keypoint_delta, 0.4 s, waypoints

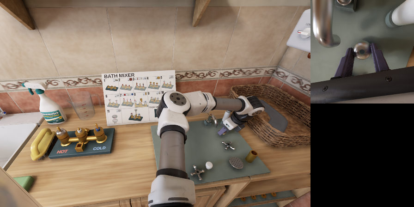R 363 559 488, -14 96 24, 86 0 52, 34. Base. Head 28 37. Camera 1474, 0 61 80, 100 0 0

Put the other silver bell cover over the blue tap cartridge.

R486409498529501518470501483 B500500500 E500500
